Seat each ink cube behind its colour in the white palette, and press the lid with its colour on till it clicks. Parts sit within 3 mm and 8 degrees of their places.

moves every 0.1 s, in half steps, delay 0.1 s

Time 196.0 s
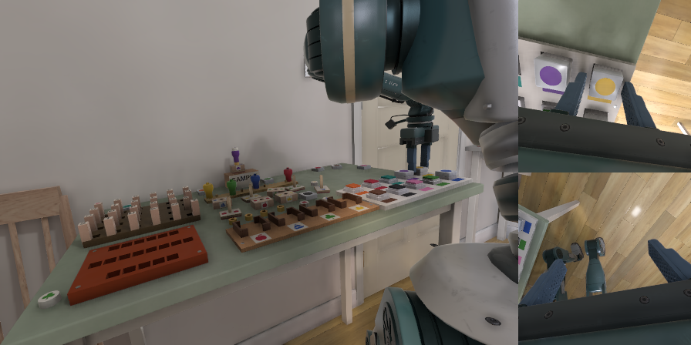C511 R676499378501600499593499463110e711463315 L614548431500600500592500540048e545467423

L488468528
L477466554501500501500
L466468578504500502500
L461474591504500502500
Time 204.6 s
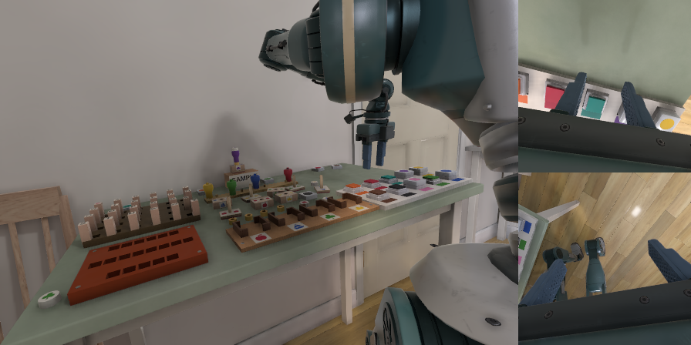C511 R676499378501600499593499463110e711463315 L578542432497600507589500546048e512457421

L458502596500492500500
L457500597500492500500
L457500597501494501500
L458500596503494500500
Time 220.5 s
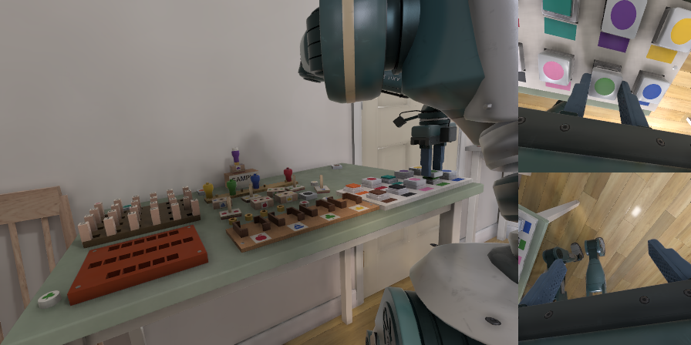C511 R676499378501600499593499463110e711463315 L607546407500600500592500540036e539466424

L500508500
L500512500
L500512500
L500514500
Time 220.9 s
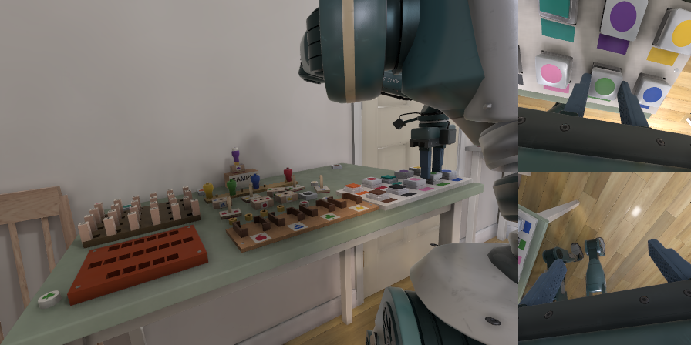C511 R676499378501600499593499463110e711463315 L607547407500600500592501540036e539467424

L500516500
L500520500
L500520500
hold
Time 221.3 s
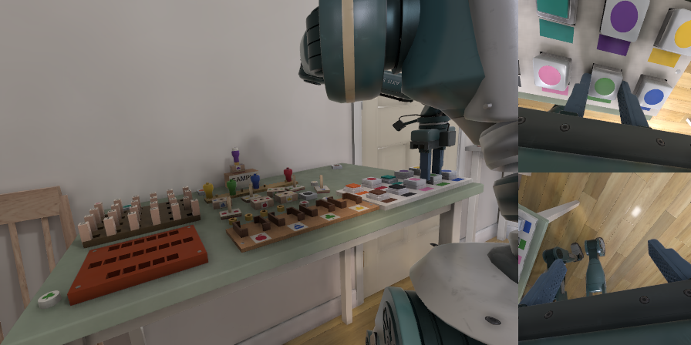C511 R675499378501600499593499463110e711463315 L607548407500600500592500540036e539468424

hold
L500512500
L500504500
L500502500
L500500500500500500512
hold
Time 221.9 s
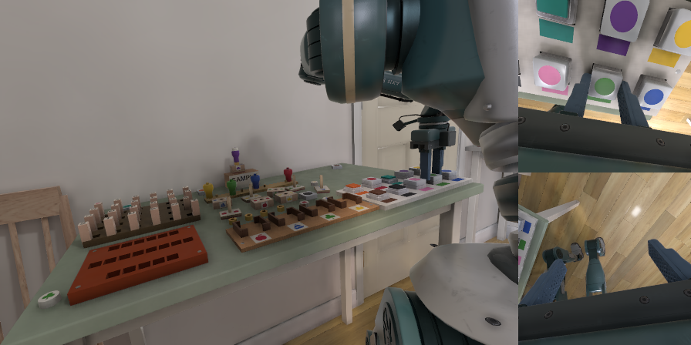C511 R676499378501600499593499463110e711463315 L607548407500600500592500540036e539468424

hold
hold
L500498500
L499488501
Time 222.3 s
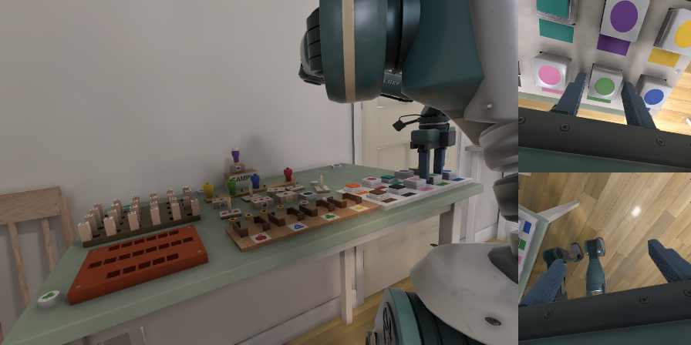C511 R676499378501600499593499463110e711463315 L607548407500600500592500540048e539468424

L497476508
L486472532501504501500
L477476560503508500500
L466486584504512502500
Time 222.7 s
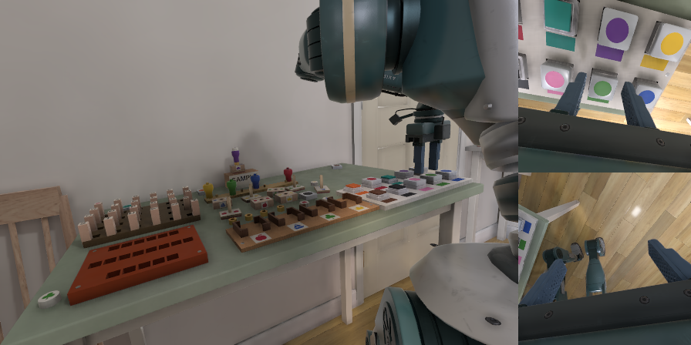C511 R676499378501600499593499463110e711463315 L605544412499600501593500538048e536466424

L458492599507516502500
L457498603507518502500
L459500603507518502500
L458502605507518502500
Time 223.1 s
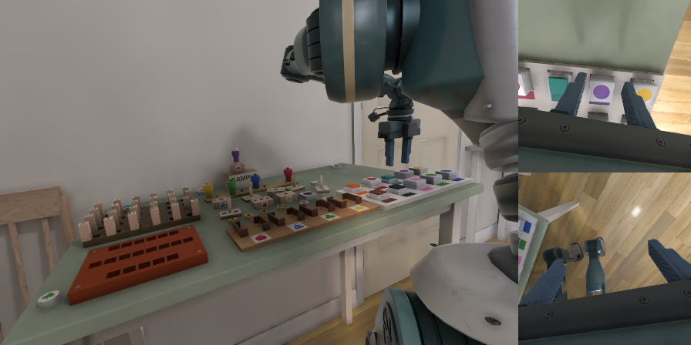C511 R676499378501600499593499463110e711463315 L596542433499600505596500527048e527465424

L458502605507518502500e473500498
L458500602507516499500
L459500603508518500500
L458502602507518502500
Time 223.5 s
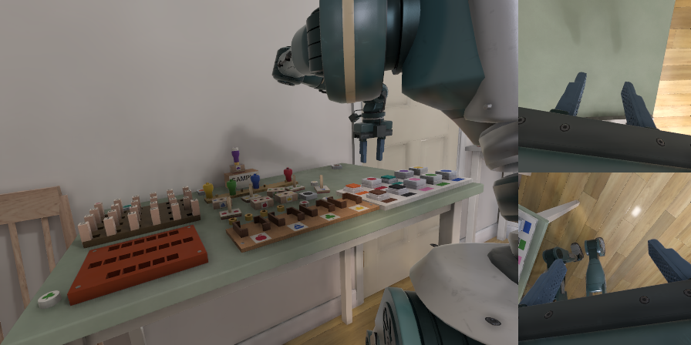C511 R676499378501600499593499463110e711463315 L587542456500600510599499514048e521466424

L457502603507518502500
L458502602507518502500
L459502600507518502500
L466506589507514502500
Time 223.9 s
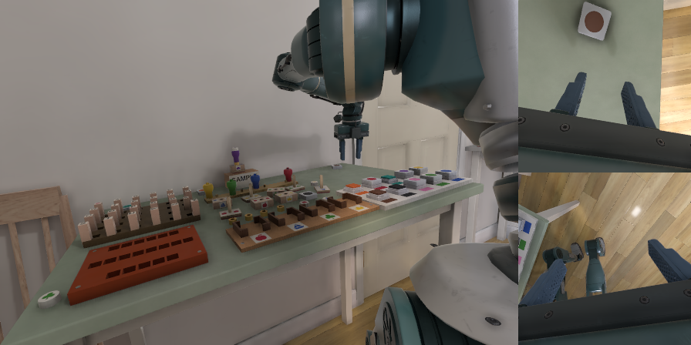C511 R676499378501600499593499463110e711463315 L578543478500599514600500501048e521470425

L472508573506510500500
L481512547503506500500
L491514525503504500500
L497510511
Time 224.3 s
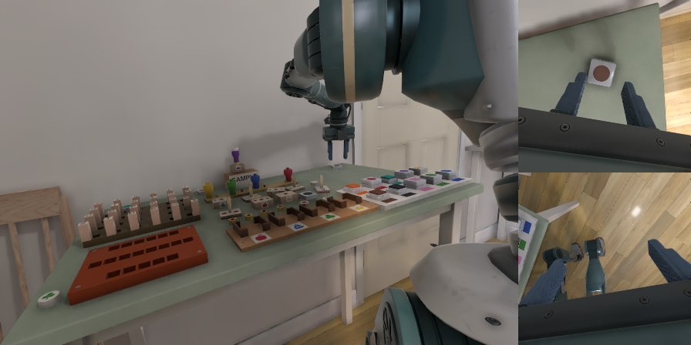C511 R676499378501600499593499463110e711463315 L572545492501599517600500494048e526475425

hold
hold
hold
L497510500
L494522500
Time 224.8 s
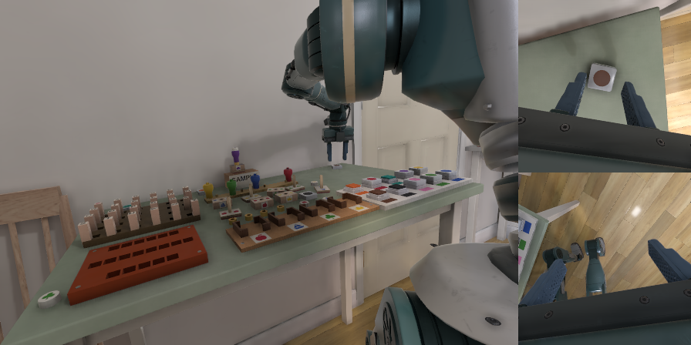C511 R676499378501600499593499463110e711463315 L572546492501598518600500493048e526476425

L496530498
L500528500
L501520501
L500512500
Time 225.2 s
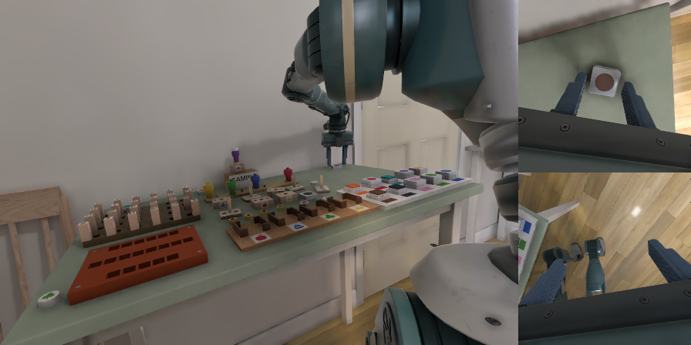C511 R676499378501600499593499463110e711463315 L571551492501598518600500494048e527478425

L500506500
hold
hold
L500500500500500500478
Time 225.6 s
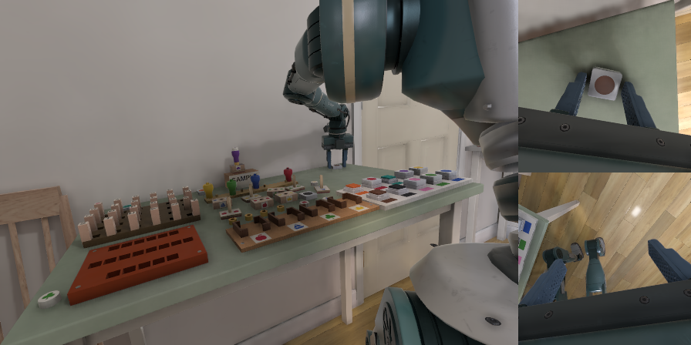C511 R676499378501600499593499463110e711463315 L571553492501598518600500493048e527479425

hold
hold
hold
hold
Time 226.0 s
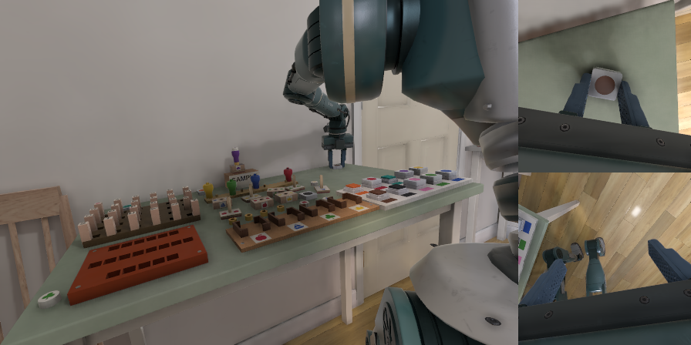C511 R676499378501600499593499463110e711463315 L571553492501598518600500493036e527479425

hold
L500488497
L505474490
L514468462500496500500
L525470433500490500500
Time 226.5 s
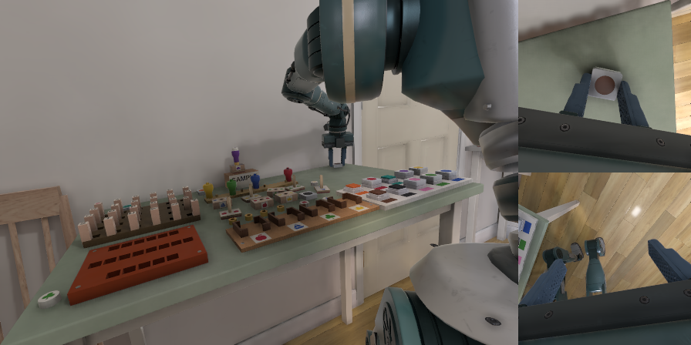C511 R676499378501600499593499463110e711463315 L572550492501598518600500493036e526478425

L532476411500486500500e468456497
L536482401497484500500e477464496
L538486397497482500500e485470495
L536488395499482501500
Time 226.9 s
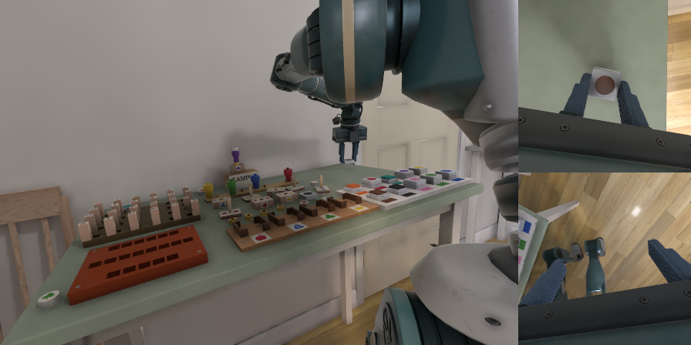C511 R676499378501600499593499463110e711463315 L578545474499598518600500503036e519469424

L538488394499484501500
L541488394499484499500
L541488394499482499500
L538488397500482500500
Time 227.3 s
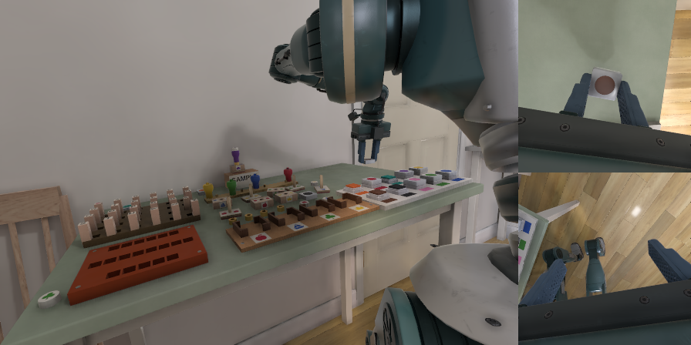C511 R676499378501600499593499463110e711463315 L586542451497598518599500515036e519464424

L536488395499482501500
L538488397497482500500
L539488395499482499500
L538490397500482500500e561484495
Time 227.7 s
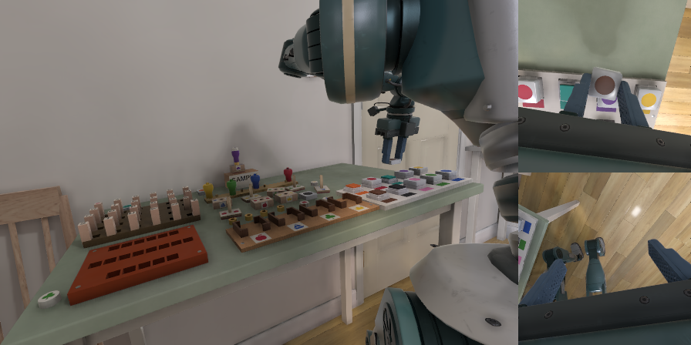C511 R676499378501600499593499463110e711463315 L594539428495598517596500528036e527461424

L533496406499486501500e560486494
L527500426499490501500
L519506450499494499500
L511510471
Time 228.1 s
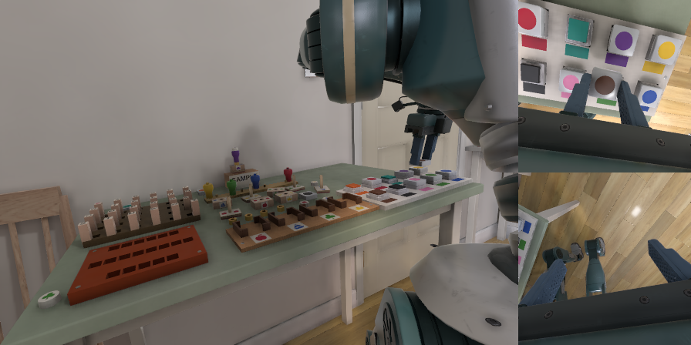C511 R676499378501600499593499463110e711463315 L601538408492598516592501538036e539459423

L505508487
hold
hold
hold
B496504500
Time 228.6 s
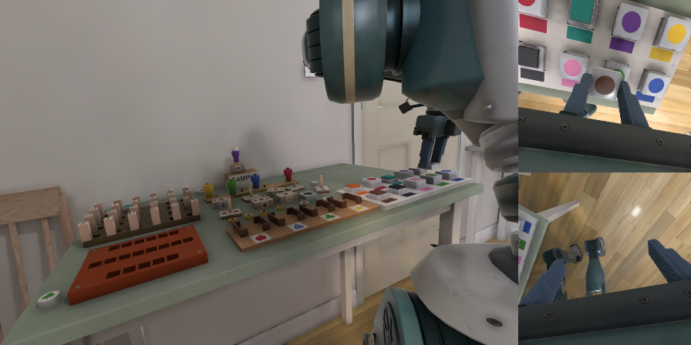C511 R676499378501600499593499463110e711463315 L603539405493598516592500539036e542460422

B490510500
B484517500
B478524500
B473529500
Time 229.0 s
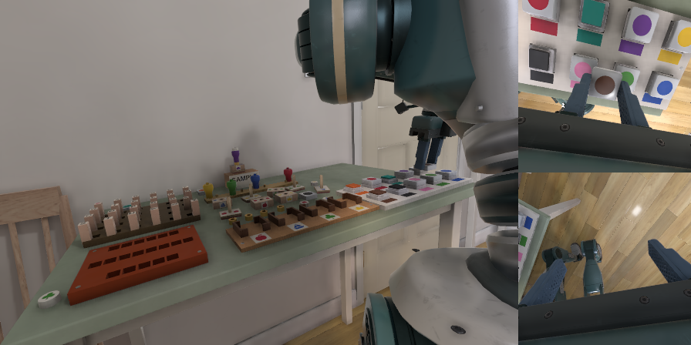C511 R671499376500600499593499463110e706463313 L598539403493598516592500539036e537460420

B470532500
L499500499 B469533499
B469533499
B470531500
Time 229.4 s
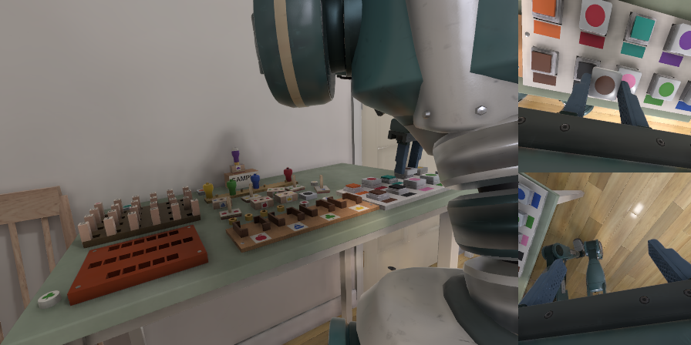C511 R654499370501600499593499463110e689463307 L581539396493598516592500539036e520460414

B474528500
B479523500
B484517500
B490510500
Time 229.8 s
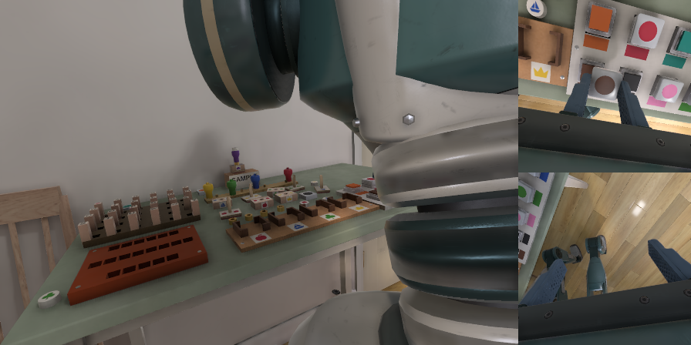C511 R638499363501600499593499462110e673463300 L565539390493598516592500539036e504460408

hold
hold
hold
hold
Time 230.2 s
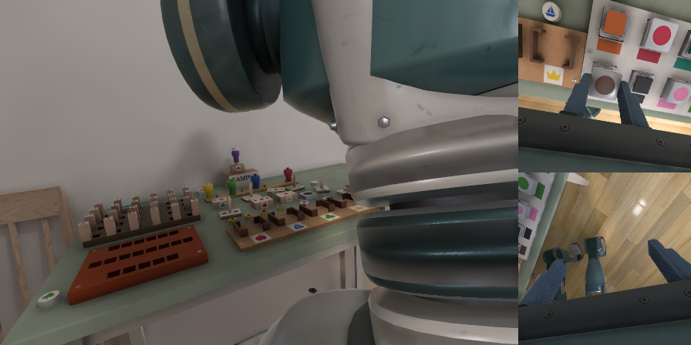C511 R635499362501600499593499462110e669463299 L562539388493598516592500539036e501460406

hold
hold
L499510499
L497518497
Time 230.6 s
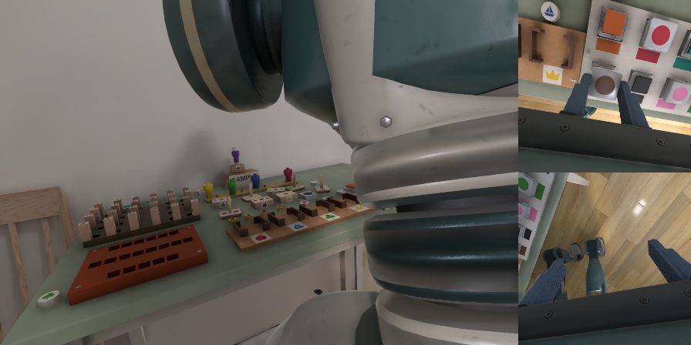C511 R635499362501600499593499462110e669463299 L562539388493598516592500539036e501460406

L497522497
L499518499500498500500
L499512499
hold
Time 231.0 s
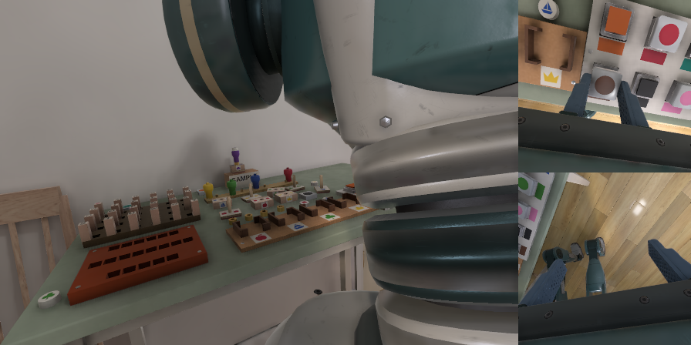C511 R635499362501600499593499462110e669463299 L561543388493598516592500540036e501462406

hold
hold
L503506500
L503512500
L500516500500502500500
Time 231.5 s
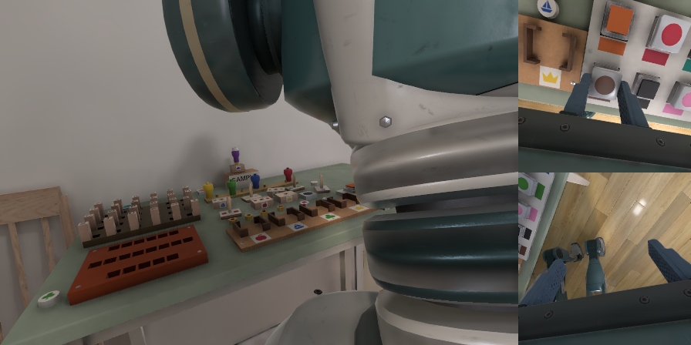C511 R635499362501600499593499462110e669463299 L561544388493598516592500540036e502463407

L500514500
L500514500
L500514500
L500514500
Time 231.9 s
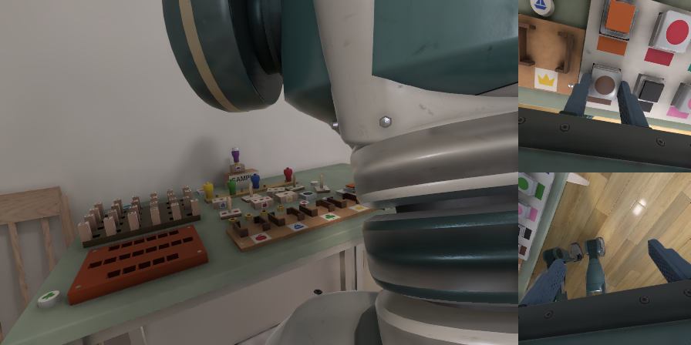C511 R635499362501600499593499462110e669463299 L562548388493598516592500539036e503465407

L499518501
hold
hold
L499510501
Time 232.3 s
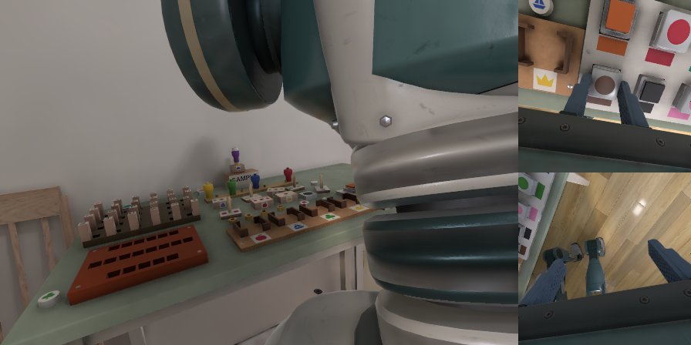C511 R634499362501600499593499463110e669463299 L562548388493598517592500539036e503465407

L499504501
L499502501
L499500501500500500512
hold
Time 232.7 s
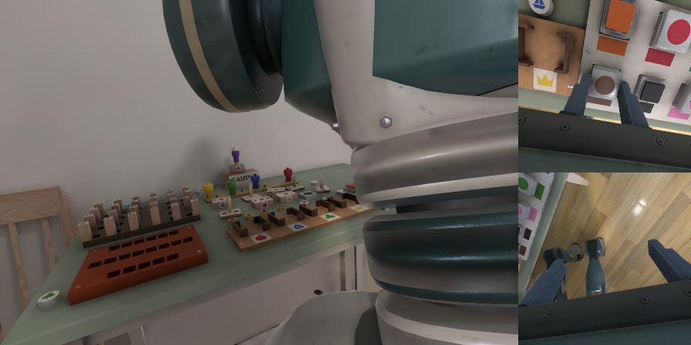C511 R635499362501600499593499462110e669463299 L562548388493598516592500539036e503465407

L500500500
hold
L500498500
L500488500
L500476500500496500500
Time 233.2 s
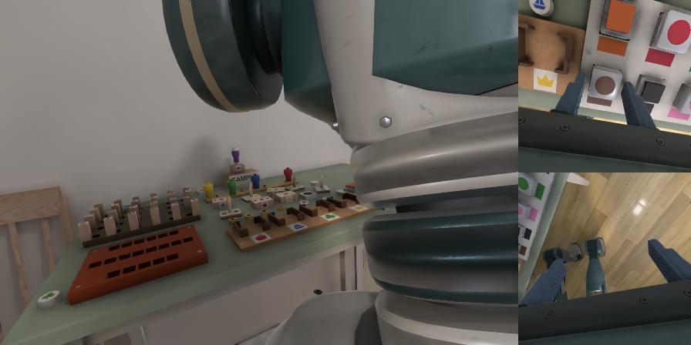C511 R635499362501600499593499462110e669463299 L562548388493598516592500539048e503465407

L500462500499486499500
L500454500497476497500
L500452500497470497500
L497456500499466496500
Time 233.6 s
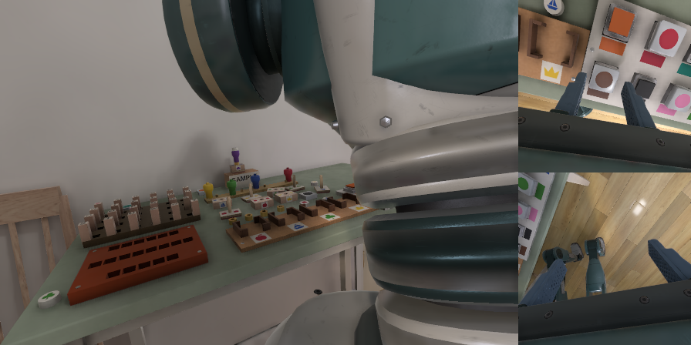C511 R635499362501600499593499463110e669463299 L562540388492599515588499548048e501461406

L491460505499462496500
L484464509497464497500
L477470513499464496500
L468480516499464496500e460482499
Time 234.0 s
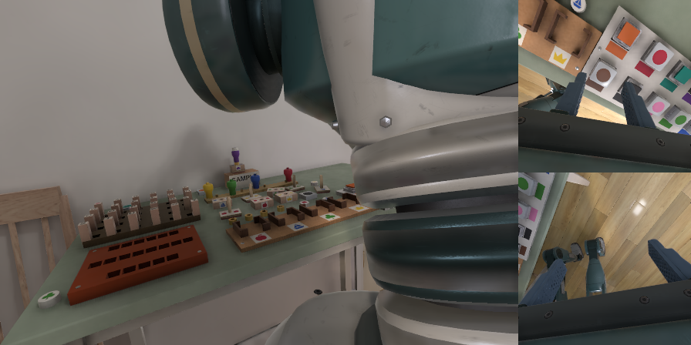C511 R635499362501600499593499463110e669463299 L560531389492599511572498569048e496457406

L464490520499464496500
L462496521497464497500
L462500521497464497500
L462500521499464496500
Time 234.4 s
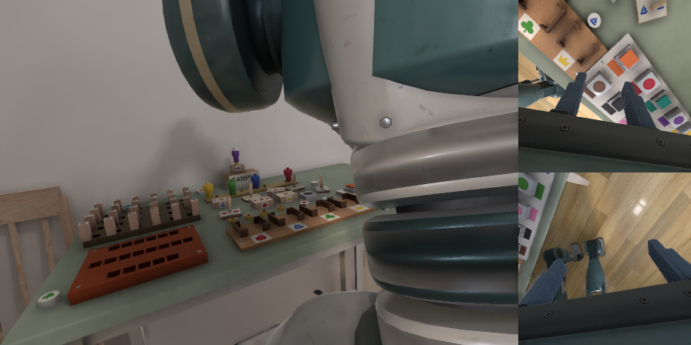C511 R635499362501600499593499462110e669463299 L552528393492599508550497586048e487455406

L461500520499464496500
L461500520499464496500
L462500521500464497500
L462500521499466499500
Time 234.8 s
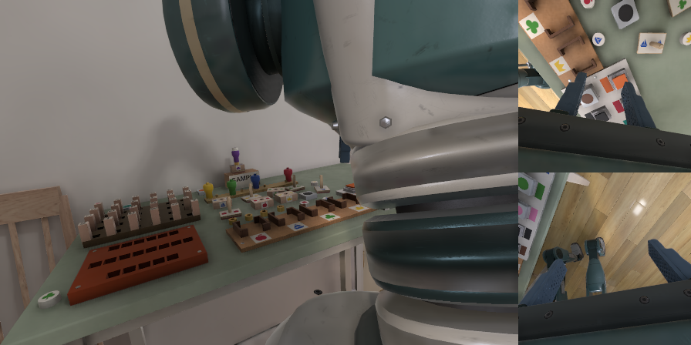C511 R635499362501600499593499462110e669463299 L544528397494600505524497597048e476456406

L462500521497464497500
L462500521499464496500
L461500520499464496500
L463502518499464496500
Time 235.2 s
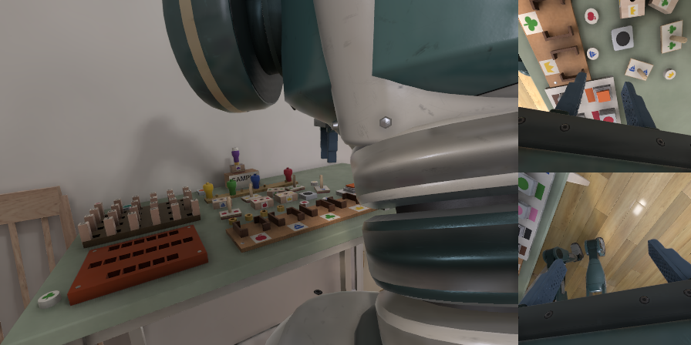C511 R635499362501600499593499462110e669463299 L536528402496600502497498600048e465457404

L464506520499464496500
L464514520499466496500e461504484
L468530519500470497500e471510489
L477544513499474499500
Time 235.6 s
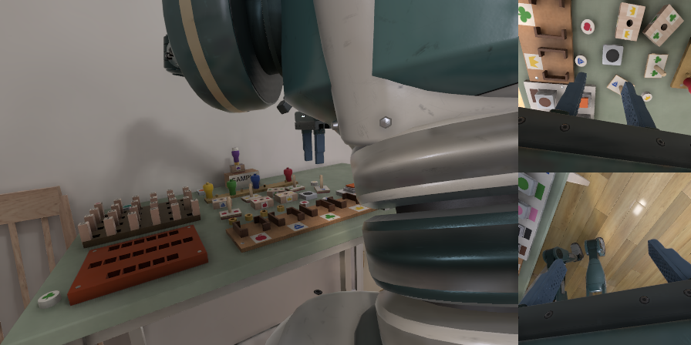C511 R635499362501600499593499462110e669463299 L528530406499600500471499596048e456459400

L487560507499484499500
L494564503
L499548501
L500530500
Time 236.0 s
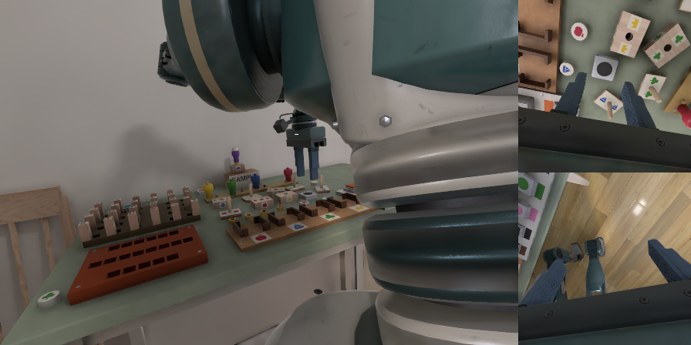C511 R635499362501600499593499462110e669463299 L524542408500600500459500591048e453465400

L500514500
hold
hold
hold
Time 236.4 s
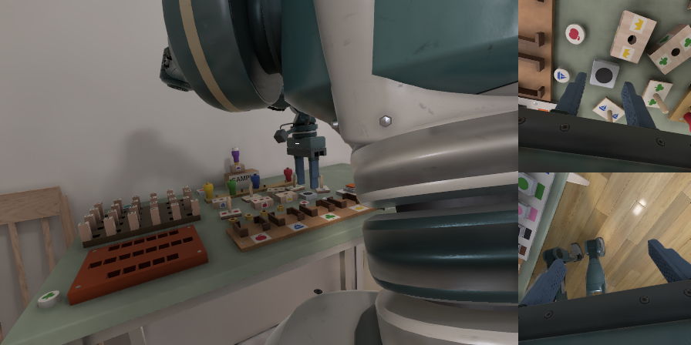C511 R635499362501600499593499462110e669463299 L524546408500600500459500591048e454466401

L499512499
L500524497
L499530499
L499526499
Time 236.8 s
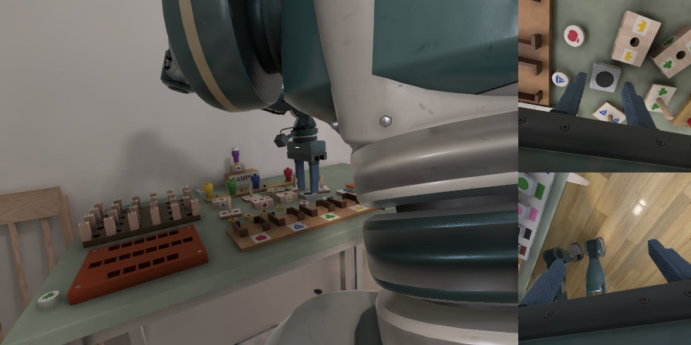C511 R635499362501600499593499462110e669463299 L524549407500600500459500591048e454468401

L499520499
L500514500
hold
hold
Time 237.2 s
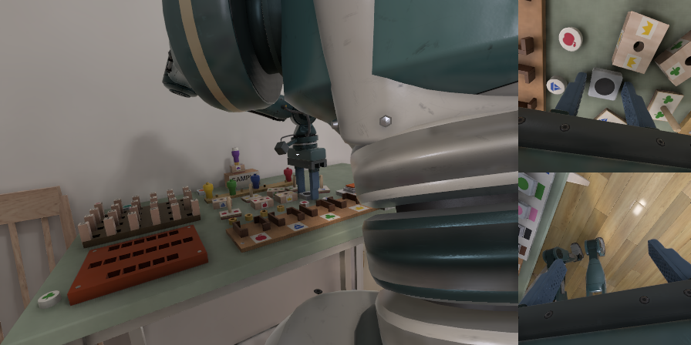C511 R635499362501600499593499462110e669463299 L524553407500600500459500591048e455470402

L500500500500500500479
hold
hold
hold
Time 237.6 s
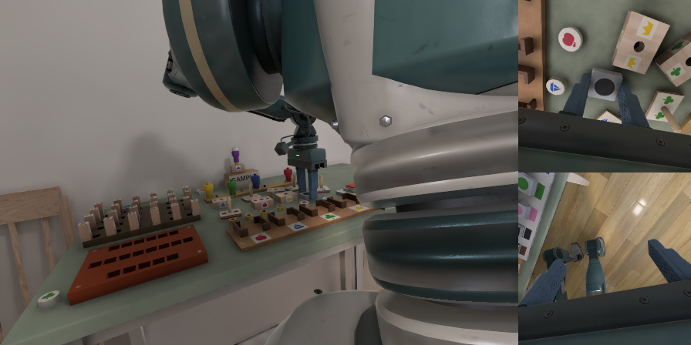C511 R635499362501600499593499462110e669463299 L524553407500600500459500591037e455470402

hold
hold
L500488500
L500470500e500480497
L500444500
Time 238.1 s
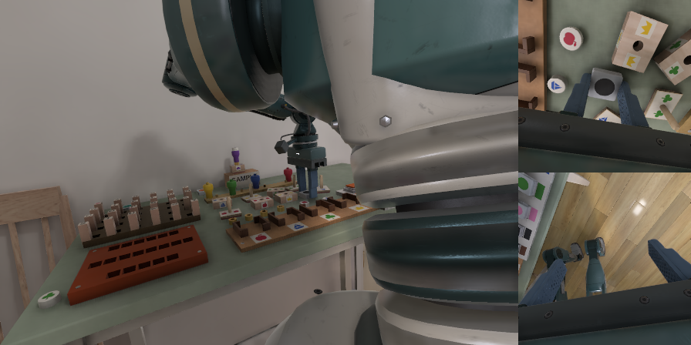C511 R635499362501600499593499462110e669463299 L524551407500600500459500591036e455470402

L503426500
L506424500500502500500
L511434498500504500500
L527460491499516501500
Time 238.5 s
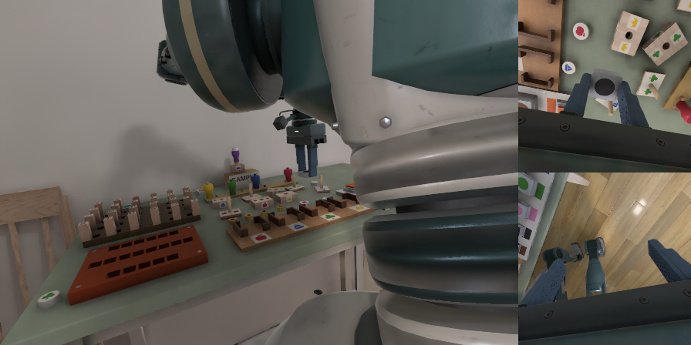C511 R635499362501600499593499462110e669463299 L525536407500600500460500592036e453463400

L543484487499530501500
L549498488500536500500
L547500489500536500500
L546500490500538500500e546492514
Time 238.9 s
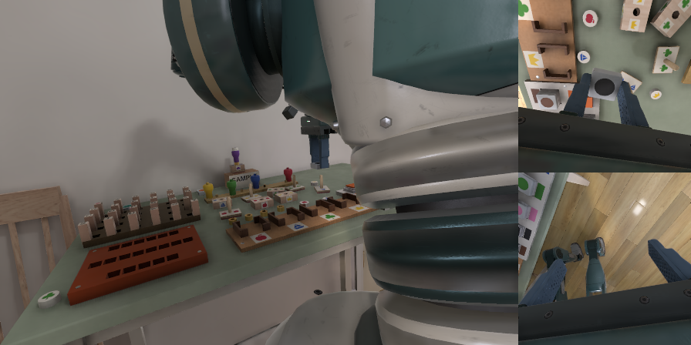C511 R635499362501600499593499462110e669463299 L534533405499600500481500598036e460461403

L547500489500538500500e545492513
L546500488500538497500e545498510
L546500488500536497500
L544500489500536500500
